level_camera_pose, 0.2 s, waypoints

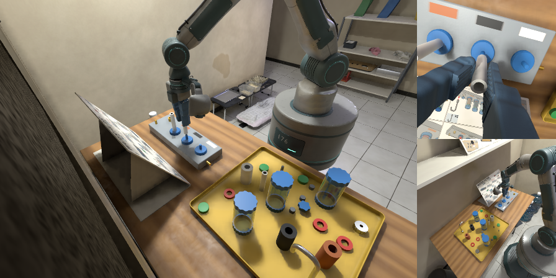R -105 430 628, 0 100 0, 63 0 -77, 16. Base. Camera 569, -3 64 77, 100 4 0
R474607407500600500563500423016 B500500500

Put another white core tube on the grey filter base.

R474608407500600500563500423000
